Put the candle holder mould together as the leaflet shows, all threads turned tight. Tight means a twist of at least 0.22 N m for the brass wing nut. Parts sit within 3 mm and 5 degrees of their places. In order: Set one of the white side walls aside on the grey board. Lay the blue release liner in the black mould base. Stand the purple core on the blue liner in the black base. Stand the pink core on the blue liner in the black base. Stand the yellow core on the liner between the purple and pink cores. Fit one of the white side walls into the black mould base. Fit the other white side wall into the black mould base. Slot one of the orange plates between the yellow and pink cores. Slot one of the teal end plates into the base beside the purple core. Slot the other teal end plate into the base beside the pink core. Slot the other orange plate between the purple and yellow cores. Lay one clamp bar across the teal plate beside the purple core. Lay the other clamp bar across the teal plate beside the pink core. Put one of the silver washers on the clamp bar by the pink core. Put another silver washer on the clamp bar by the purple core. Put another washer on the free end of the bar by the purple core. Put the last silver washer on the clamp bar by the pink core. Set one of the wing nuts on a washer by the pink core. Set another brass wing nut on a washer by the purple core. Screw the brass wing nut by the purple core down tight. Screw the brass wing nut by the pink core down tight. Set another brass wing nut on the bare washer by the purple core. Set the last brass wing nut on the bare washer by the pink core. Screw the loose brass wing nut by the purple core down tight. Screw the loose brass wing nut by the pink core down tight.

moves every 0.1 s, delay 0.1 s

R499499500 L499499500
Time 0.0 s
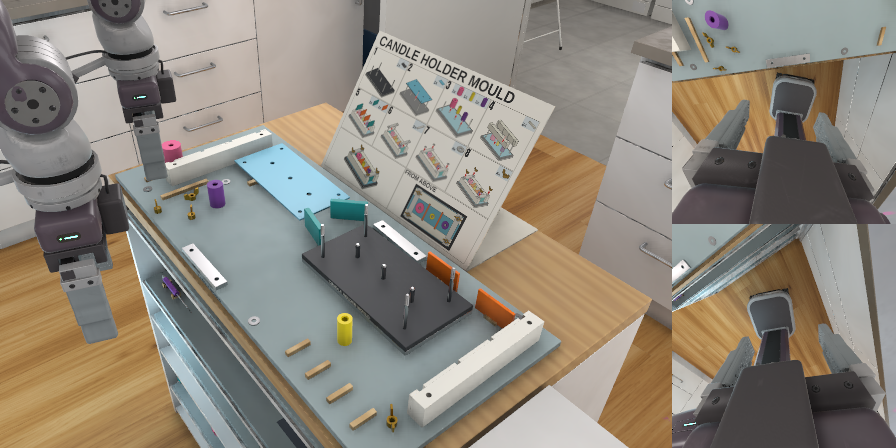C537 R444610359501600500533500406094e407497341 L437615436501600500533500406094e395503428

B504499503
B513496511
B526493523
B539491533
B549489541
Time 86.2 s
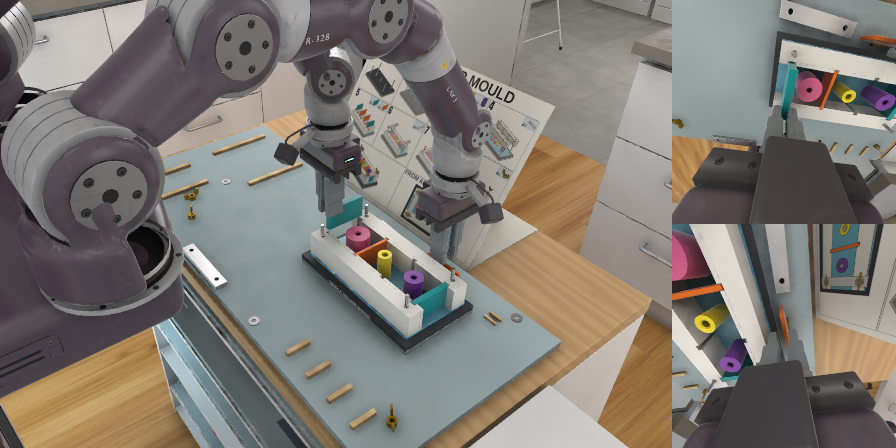C537 R545657432501600501579499561015e508549402 L500644444501600499560499420009e457532439

L499506499501499500500
L499507499
L499506500500500499500
L499504500
hold
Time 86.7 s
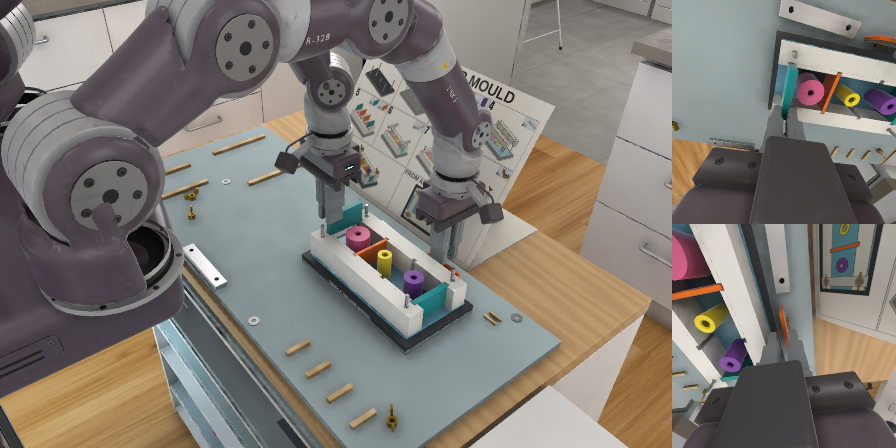C537 R545657432501600501579499561015e508549402 L500648444502600500560499420009e458534439

hold
hold
R500506500 L499502500
R501512500 L499507500
R500513500 L499512500
R499510500 L499514500
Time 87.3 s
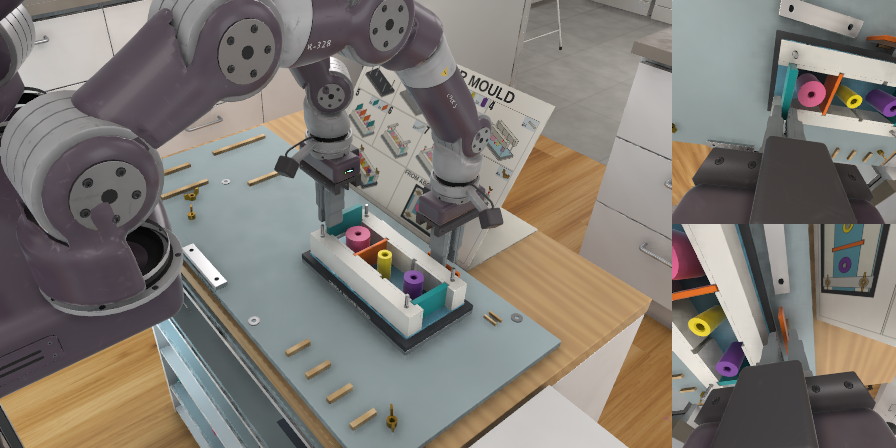C537 R546661432501600501579499561015e508553402 L501650444502600500560499420009e460537439

R498505500500500500500 L499511500
L498507500
hold
hold
R499499499500500500485
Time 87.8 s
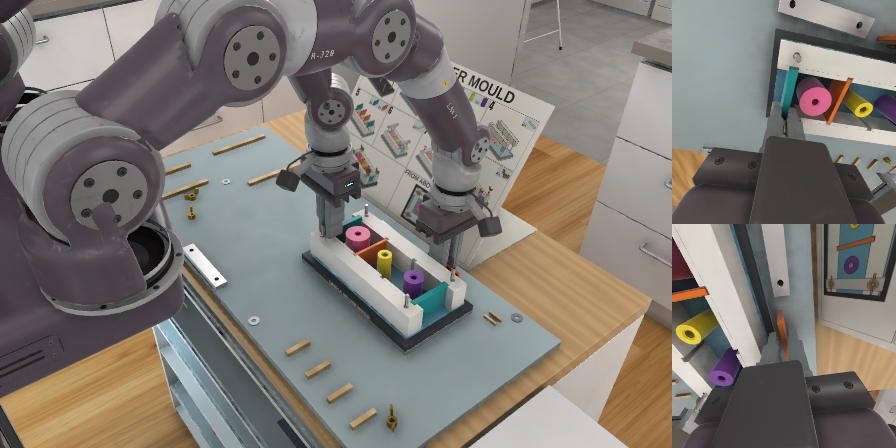C537 R546663433500600501579499561015e509555402 L500655444502600500560499420009e461540439

hold
R499499500
hold
L499500500500500500510
L499499500500500500506
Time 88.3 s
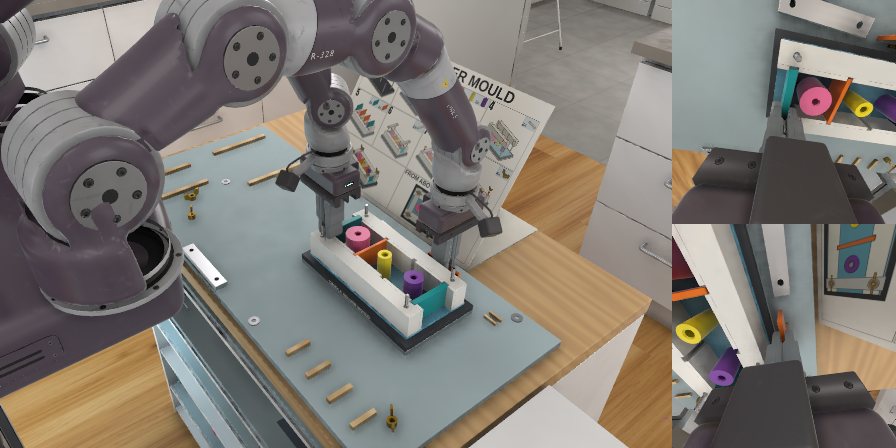C537 R546663432500600500579499561005e509555402 L500655444502600500560499420009e461540439

hold
hold
hold
hold
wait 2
R499494500 L499494500
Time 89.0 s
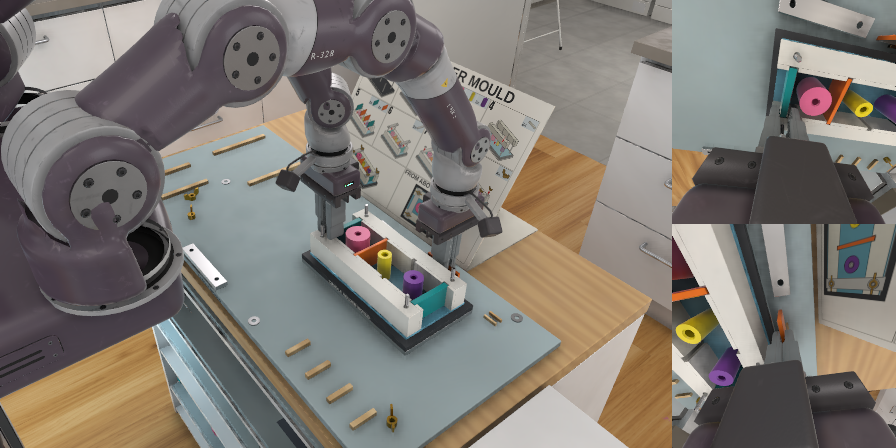C537 R546663432500600500579499561005e509555402 L500655444501600500560499420015e461540439

R499488500 L499488500
R498479499500502500500 L498479499500502500500
R497470499500505500500 L497471499500504500500
R494465498499510500500 L496465500500509500500
R492464496499515500500 L494464500500515500500
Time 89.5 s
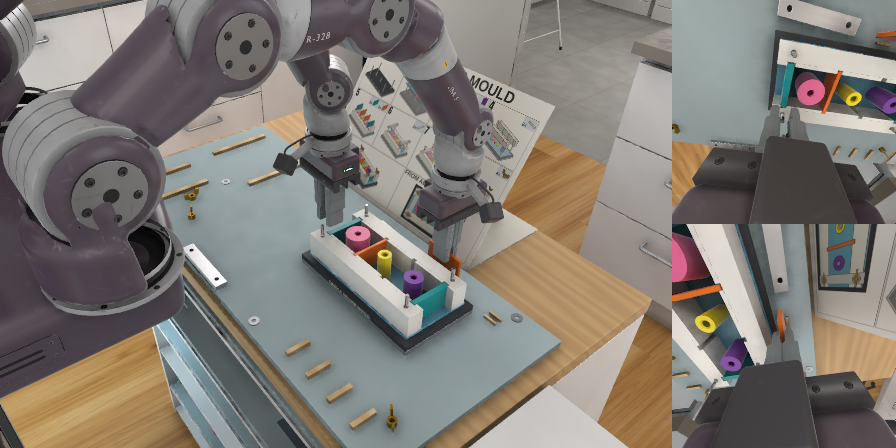C537 R545653432501600501583499556005e506544401 L500644444502600500556499417015e456530438

R489469495500522500500 L493470500501521500500
R487476494500528501500 L491478500501526501500
R486484493500531501500 L489488499500531501500
R486490492500533500500 L489496499500533500500
R485494492499534500500 L489500500500534500500
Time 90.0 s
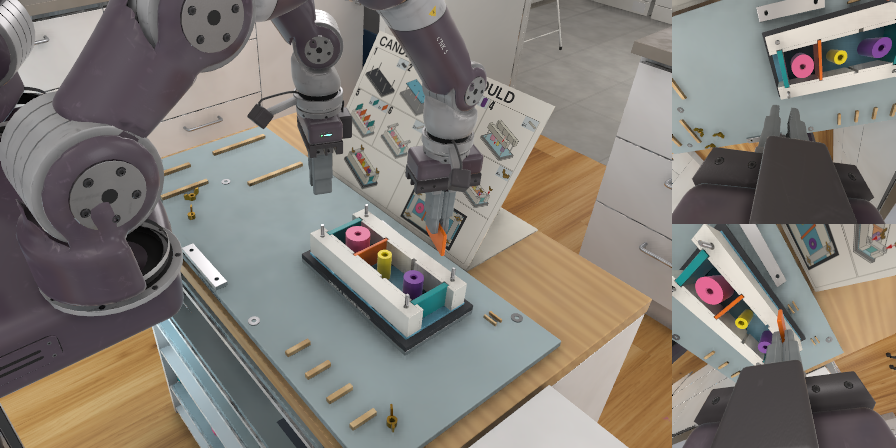C537 R539640429501600501599499511005e501531397 L496632444502600500512500401015e450521437

R485496492499534501500 L488501500500534501500
R485497493500534500500 L488502499500535501500
R485498493500533500500 L488505499500534500500
R485502492500532500500 L489509499500532500500
R486507493500529500500 L490512500500529500500
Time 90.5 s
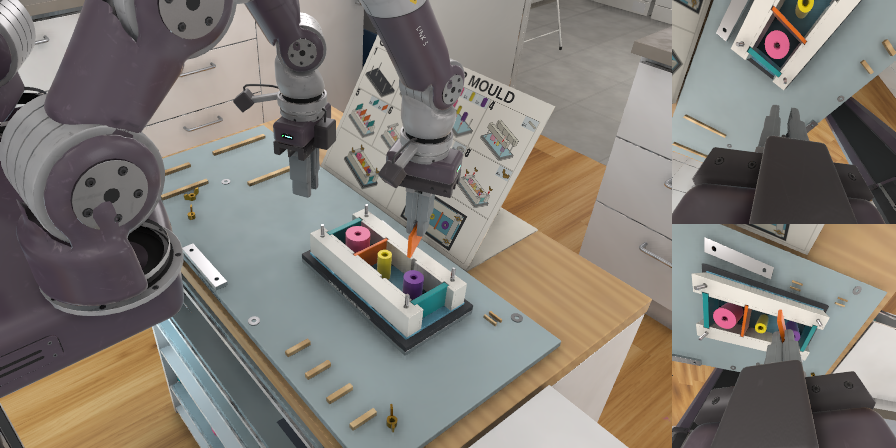C537 R531639425501600500586499449005e497527396 L490634443501600500449501414015e449521438

R489511495500524500500 L491515500500525500500
R492513496500518500500 L493516500500519500500
R494512497500512500500 L495513499501512500500
R496508498501507500500 L497509499501506500500
R497504499 L498504500
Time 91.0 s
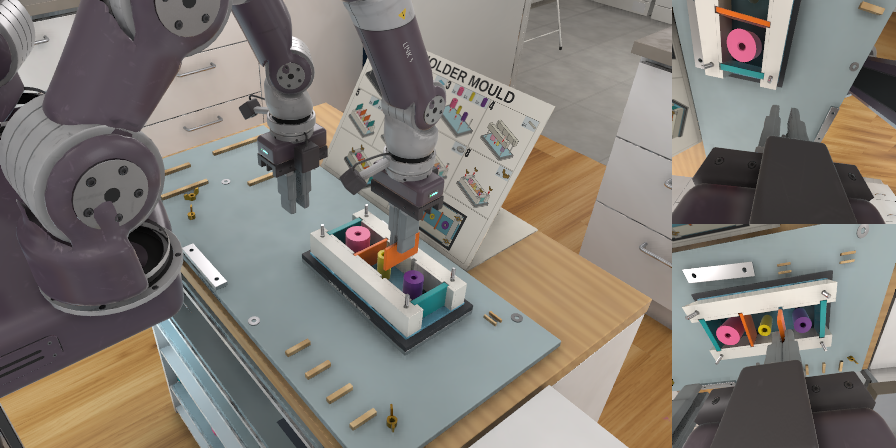C537 R527645423501600500562500421005e498530397 L486642443501600500421501438015e451525438

hold
L499499500
hold
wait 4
R499502500
R500505500
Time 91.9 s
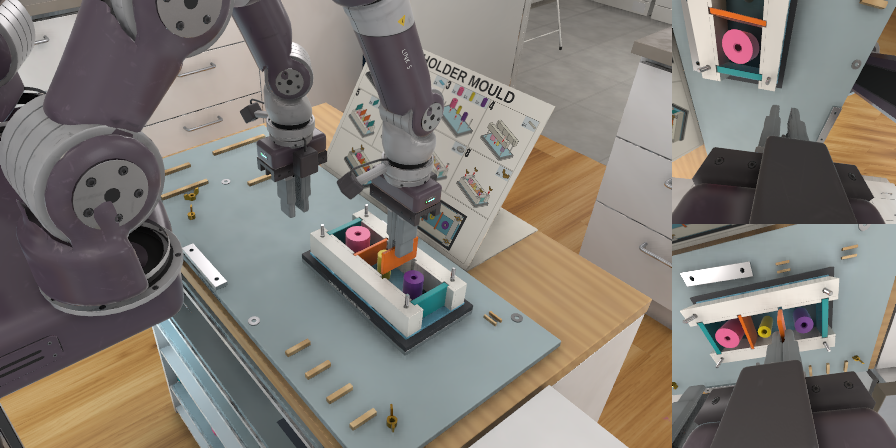C537 R527646422501600501561500421005e498530397 L486643443501600501421501439015e452525438

R500507500
R499507500
R498504499
hold
hold
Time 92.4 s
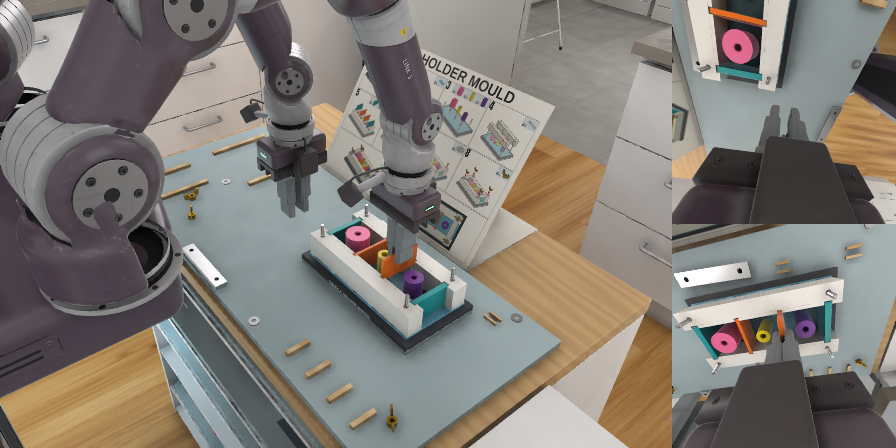C537 R527649422500600501561500421005e499533398 L486643443501600501421501439015e452526438

hold
R500504500
R500509500
R499514500
R499517500
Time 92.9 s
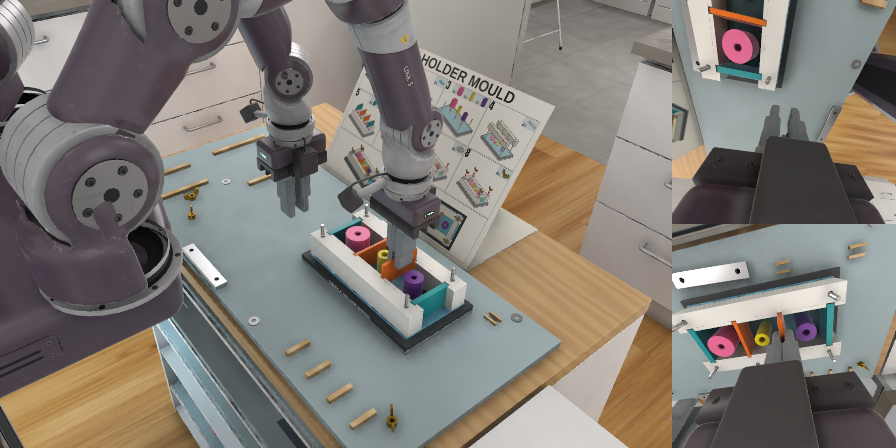C537 R527653422500600501561500421005e500536399 L486643443501600501421501439015e452525438

R499514499
R499508499
hold
R499500500500501500510
R499500500500501500506
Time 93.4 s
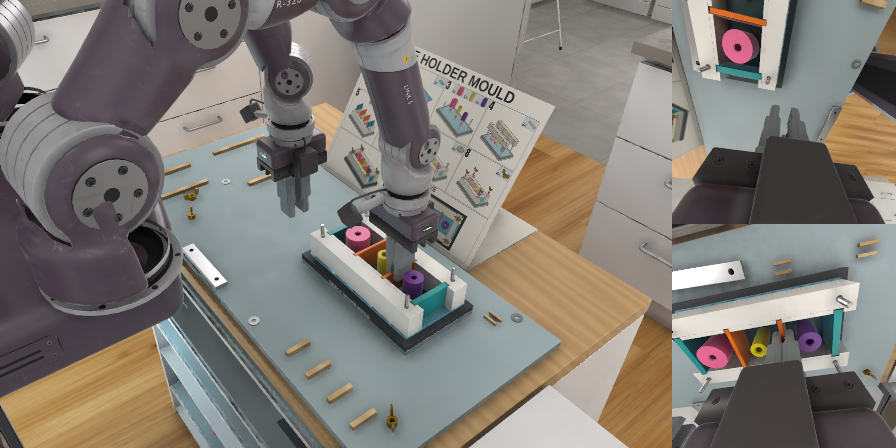C537 R527658422500600501561500420014e501540400 L486643443501600501421501439015e452525438

hold
hold
hold
hold
hold
R499494500 L495502498500501500519
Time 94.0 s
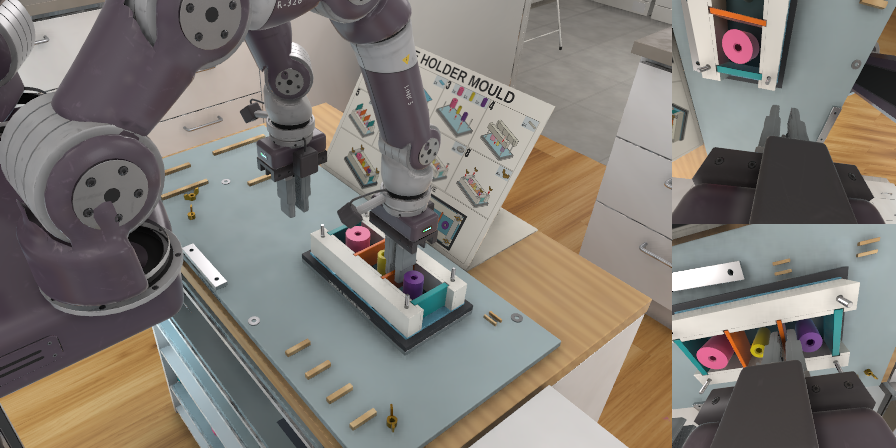C537 R527658422501600501560500420011e501540400 L486643443501600501421501439015e452525438

R499488500500499500500 L490505497
R499480501500498500500 L482510494
R498474503500497500500 L473515491
R499471508500492500500 L466519489499500499500
R499473513499486500516 L461522488
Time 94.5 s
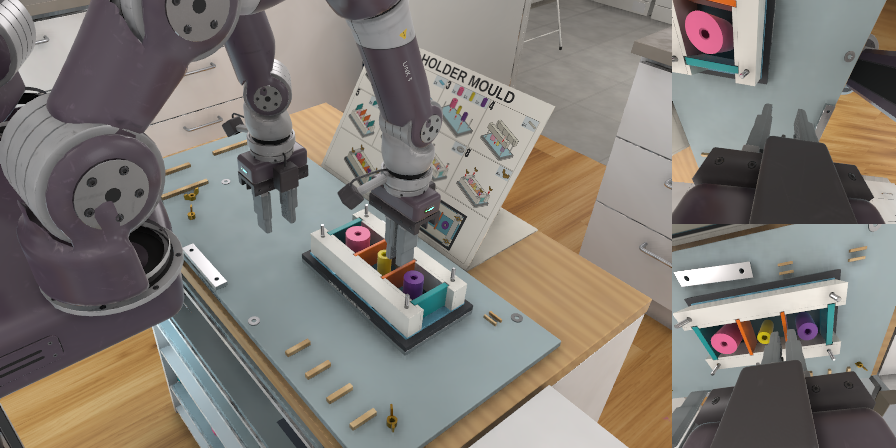C537 R527647424501600501566500425011e498531398 L475650439501600500420501440034e451528437

R499480518499480500500 L459523488
R499489523500475500500 L460523488
R499498527500471500500e498504506 L465520489e507516493
R499503530500468500500 L472516491e509514495
R498506531500467500500 L480511493
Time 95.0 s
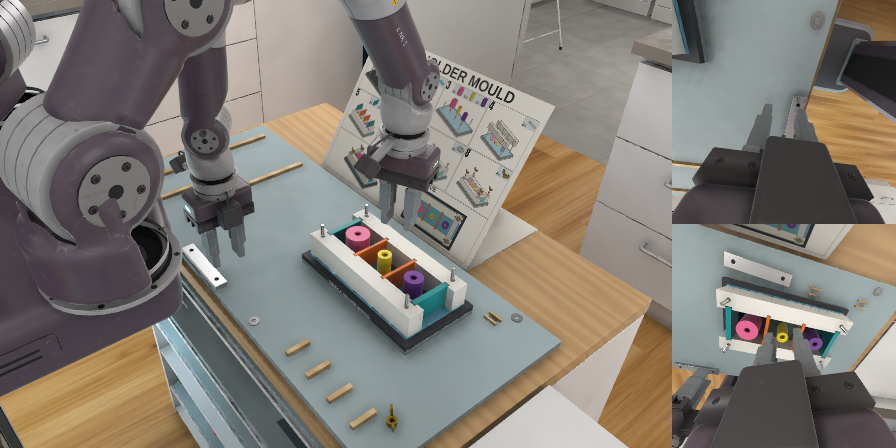C537 R527642438501600500594500465027e495533404 L456662433501600500420501440034e453535433

R498506530500467500500 L487506496
R498506530500467500500 L493502498
R498507530500468500500
R499510529501469500500
R499515527501471500500
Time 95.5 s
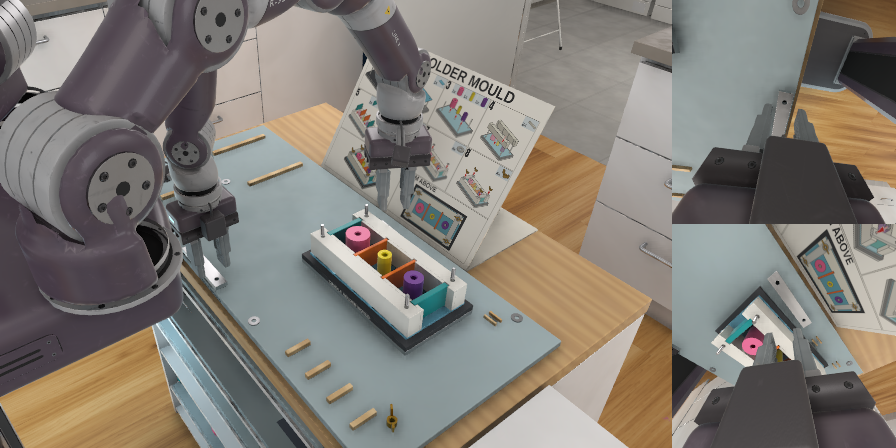C537 R526647455500600499596500527027e494544413 L452664432501600500420501440034e454537432

R499521521501476500500
R499527517501480500500
R499528511501487499500
R499527506501493499500
R499519502
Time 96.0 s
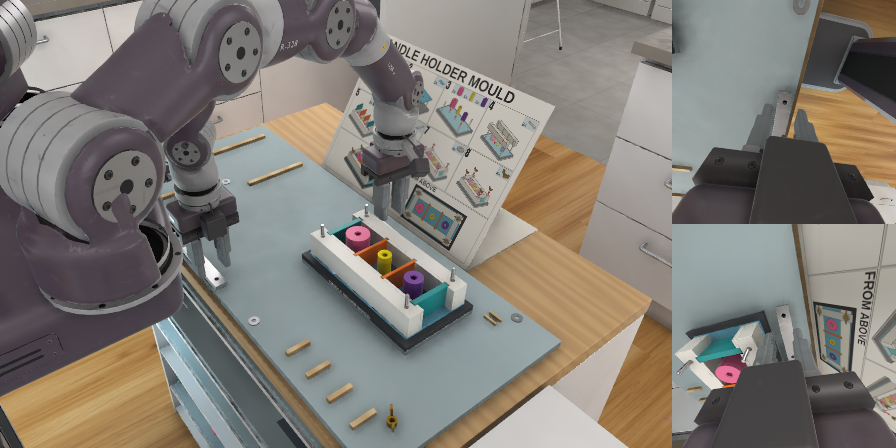C537 R526661463500600499582500557027e494561418 L452664432501600500420501440034e454537432

R499512500
R500506499
hold
R499499499500500500500
hold
hold
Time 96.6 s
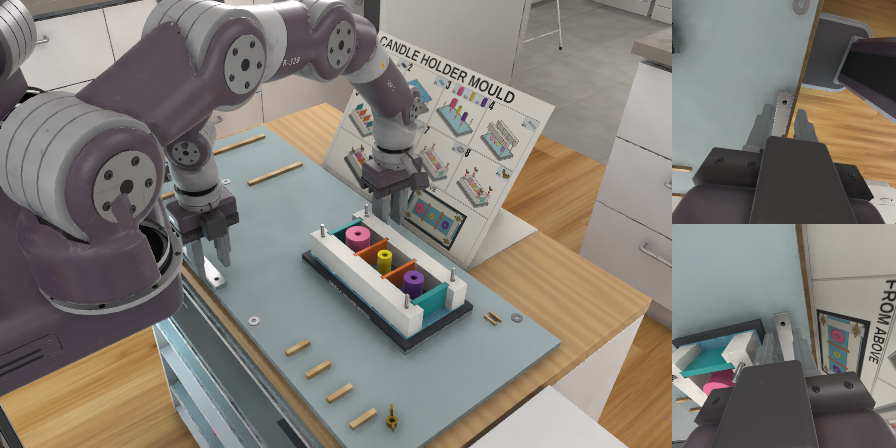C537 R526664463500600500582500557027e494564419 L452664432501600500420501440034e454537432

hold
L499500499
L500500499
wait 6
R500505500 L499506499
R501511500 L500513499500500501500
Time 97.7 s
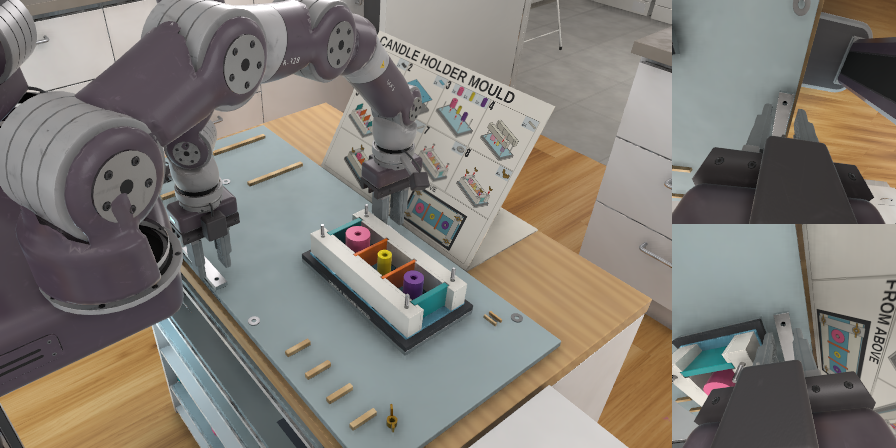C537 R526665463500600500582500557027e494565419 L452665432501600500420501440034e454539432

R501513500 L500513500
R500509500 L500509500
R499504499 L499504499
R499501499 L499501499
hold
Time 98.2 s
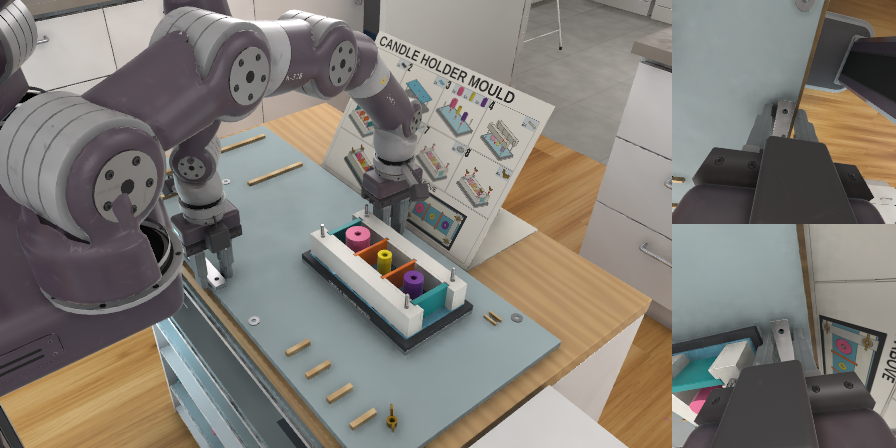C537 R526670463500600500582500557027e495569419 L453670432500600500420500440034e456543432

hold
R499499500500500500486 L500499500500500499479
hold
hold
hold
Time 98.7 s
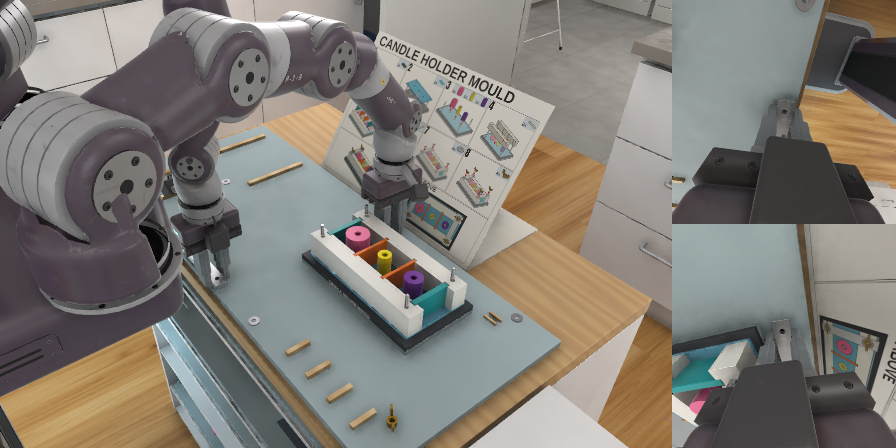C537 R526670463500600500582500557021e495570419 L453670432501600500420500440022e456543432

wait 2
R499494499 L500495499500499500500
R499487499 L501489500500498500500
R500478498500501500500 L504482501500496500500
R500469497500502500500 L507477503500494500500
R501463493500505500500 L512475505501491501500
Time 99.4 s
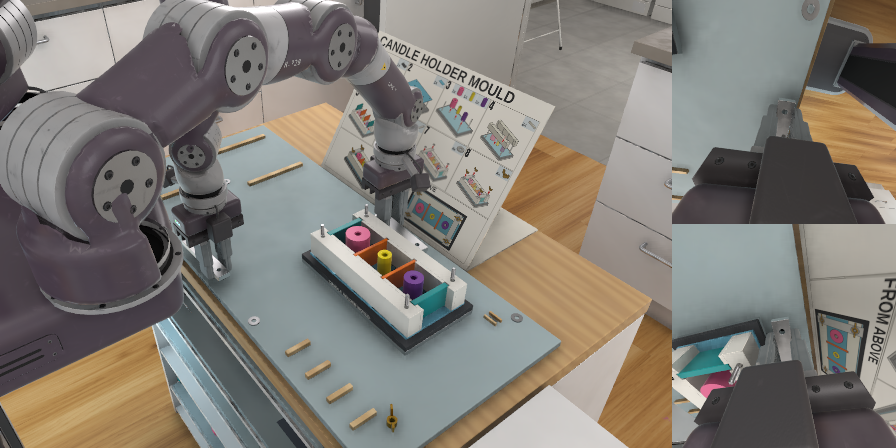C537 R526661463500600500583499556021e494561418 L455663433501600499424500435022e453536433

R502462490500508500500 L517475506501487501500
R503467487499511500500 L520479506500485500500
R505473483499514500500 L522484507500484500500
R506481480500516501500 L523488508500483500500
R506487479500517501500 L523490508500482500500
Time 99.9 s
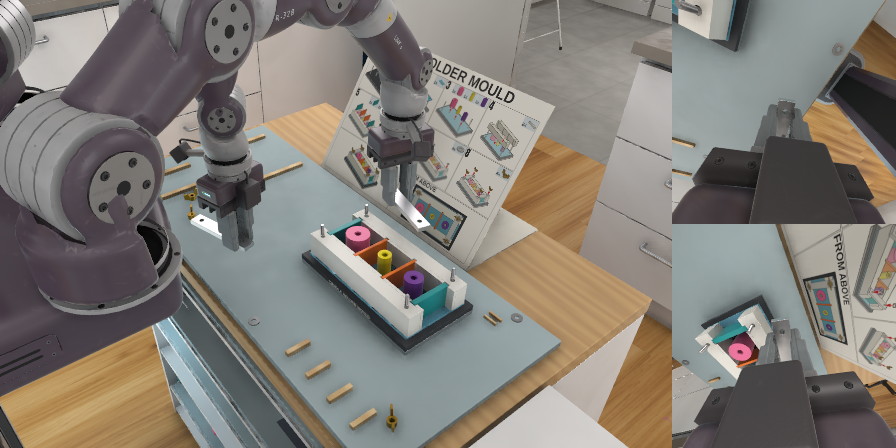C537 R529645455500600501594499535021e495544412 L466653437500600500446500416022e451527436

R507492479500518500500 L523492508500483500500
R507494479499518500500 L523492508500483500500
R506495479499518500500 L522492508501483500500
R506496479500518500500 L522492508501483499500
R506496479500518500500 L523492508500483499500
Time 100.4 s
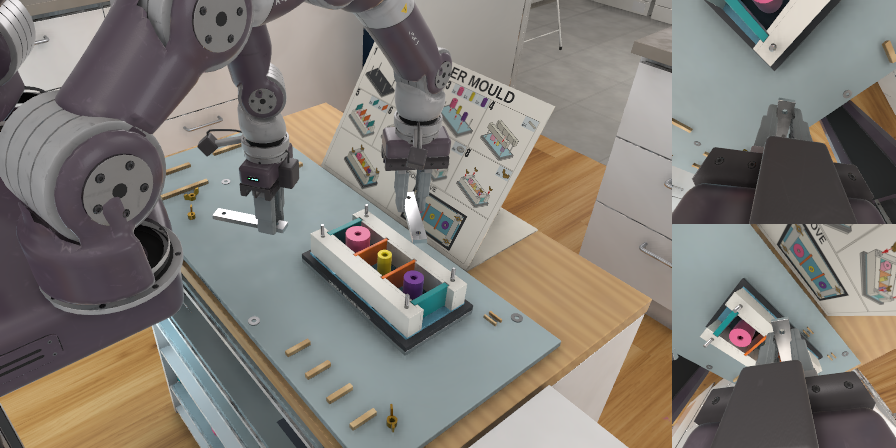C537 R533643444500600501600500501021e498538406 L479648442500600500476500403022e453527438

R506495479500517499500 L523492507500483500500
R505496479499517500500 L523492508500483500500
R506496479499518500500 L523492508500483499500
R506495479500518500500 L523493508501483499500
R505496479500518500500 L522492508501483500500
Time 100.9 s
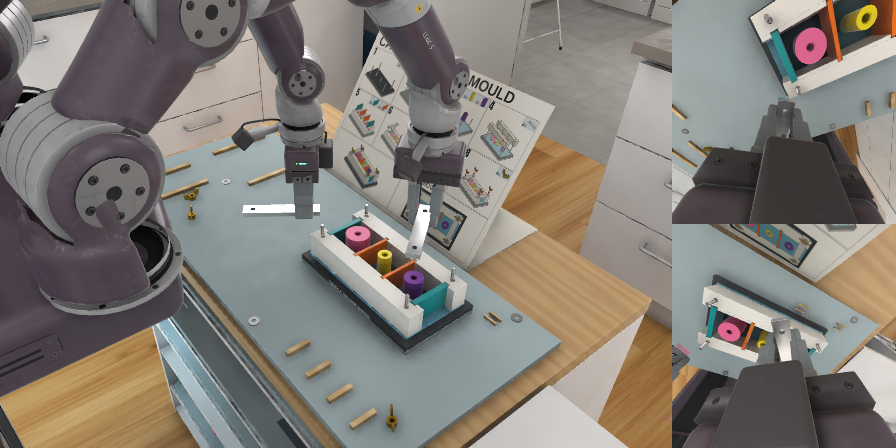C537 R537641432500600501595500468021e500533400 L493645446501600500509500400022e456528440

R506496479500518500500 L522492508500483500500
R506496480500518500500 L522492508500483499500
R506496479499518500500 L523493508500483499500
R506498479499517500500 L522494508500483500500
R505503480500516500500 L521499508500483500500
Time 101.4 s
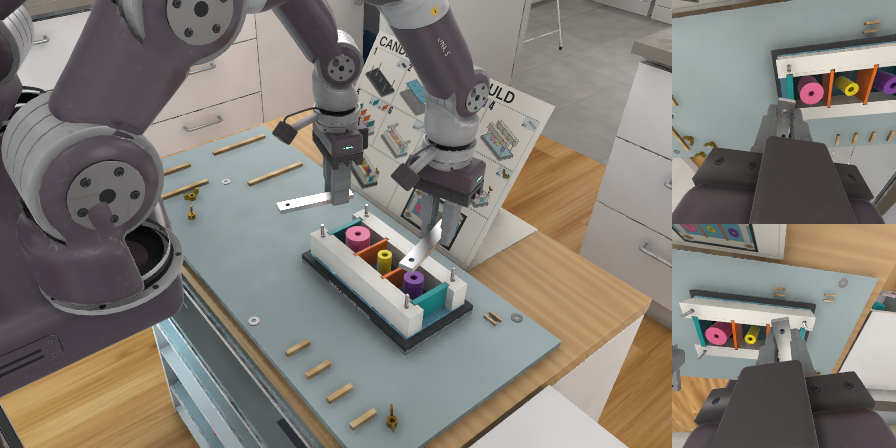C537 R541640421501600501578500437021e503530393 L505641451500600500542500409022e459532442

R504507482500515500500 L519504507500485499500
R504510485500513500500 L516508506500488499500
R503512489500510500500 L511510504500491499500
R501511493499507500500 L507509503500494500500
R500507496499504499500 L503507502500497500500
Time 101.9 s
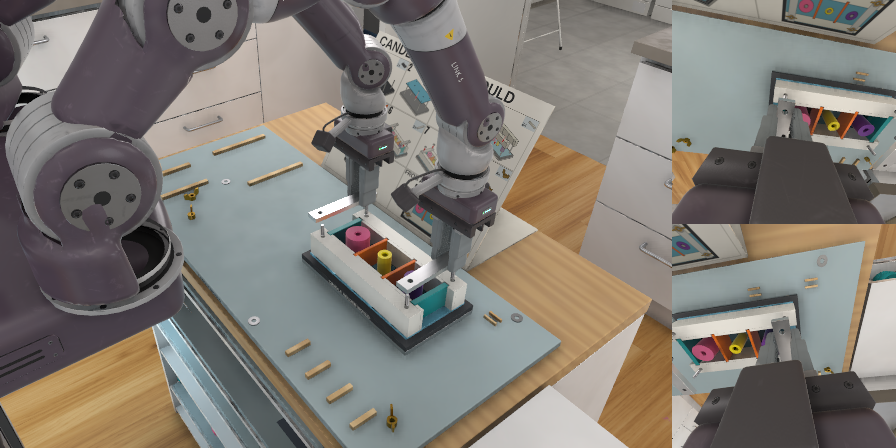C537 R544646414500600501562500422021e506534390 L514646454500600499560499420022e464541444

R499503498
L499500500
hold
hold
hold
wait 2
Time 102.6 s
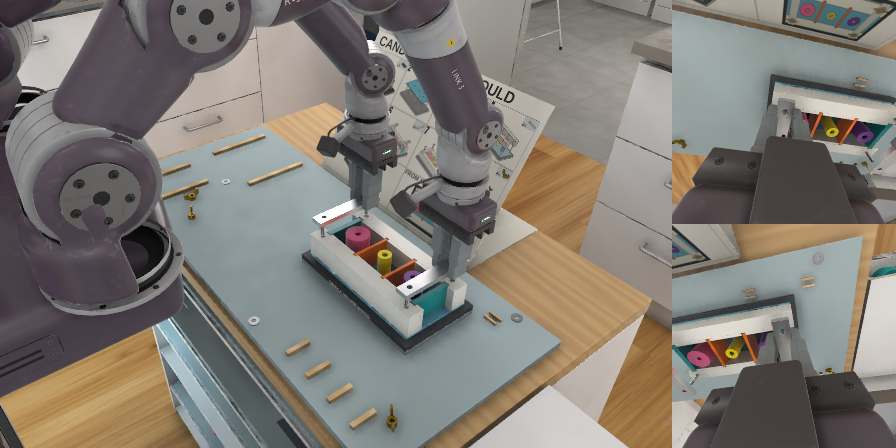C537 R544647413501600500561500421021e506534390 L514647454501600500561499420022e464542444

L498498501
hold
L498499500
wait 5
R498502500 L498502500
R498505500 L497505499
R498506500 L498506499
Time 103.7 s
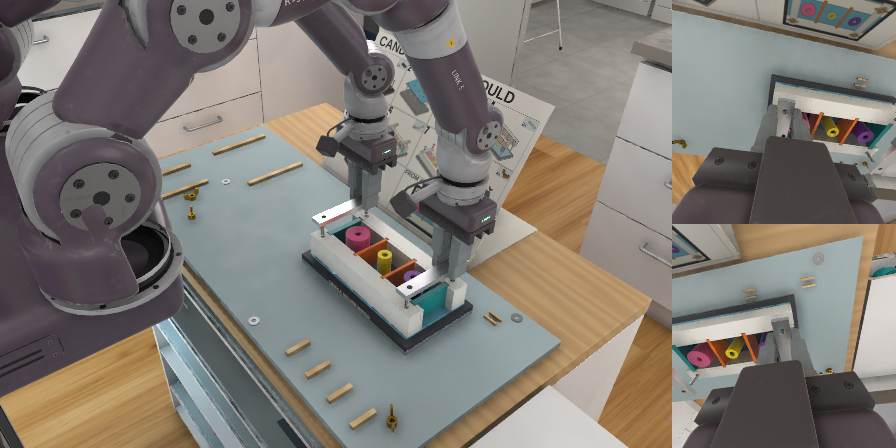C537 R543648413501600500561500421021e507535391 L514648454501600500561499420022e464542444

R499506500 L498506500
L498503500
R499503499
hold
hold
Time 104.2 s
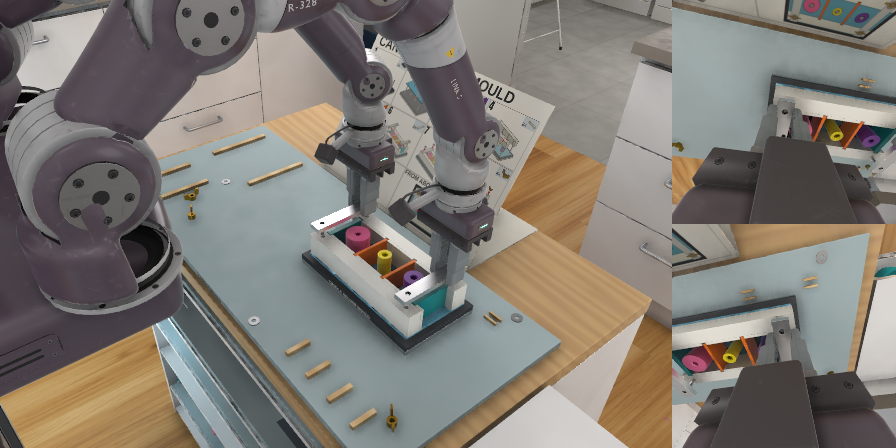C537 R543650413501600500561500421021e507537391 L514650454501600499561499420022e464544444

R499498499
L499499500
R499500499501500501500 L499501499499500499500
R500503499504500503500 L498504499496500497500
R502504499505500504500 L497505500495500496500
R502505499505500503500 L497505500495501496500
